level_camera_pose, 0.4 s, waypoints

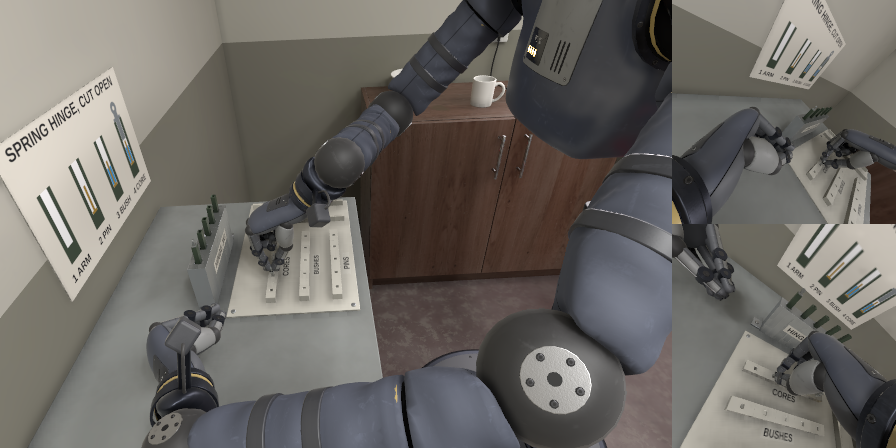R -126 462 537, -9 100 1, -99 -9 8, 0, tips 15 41 124, 16 54 126, 6 44 69, -10 41 60, -22 40 55. L -185 430 395, 31 34 89, 94 0 -33, 0, tips 13 -39 123, 22 -48 125, 4 -49 125, -12 -51 122, -28 -53 110. Base. Camera 499, -2 58 81, 100 3 0
R469616384491600501401491508000t500500500i500500500m500500500r500500500l500500500 L454608349531534589594500467000t500500500i500500500m500500500r500500500l500500500 B500500500

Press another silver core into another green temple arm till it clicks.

R461601384t501506499i501492498r500501499l500500499 Lt501497499i500497500m500500499
